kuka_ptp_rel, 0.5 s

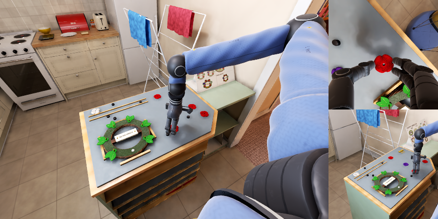R joints 108 60 -118 130 -75 -2 28, 562 -346 72, 1 0 -100, -64 77 0, 45, tips 0 -34 176, 15 34 178, -15 34 178. Torso joints 662. Base. Camera 127 -48 684, 65 -35 -68, -48 -88 0

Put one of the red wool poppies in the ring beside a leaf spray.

PTP_REL {A1 -0.46, A2 -14.77, A3 3.60, A4 -2.39, A5 1.58, A6 3.58, A7 20.26}
GRIP(30.5)
SET_torso({t1 -2.0})
SET_base({forward 0.0, left 0.0, turn_left -0.05})
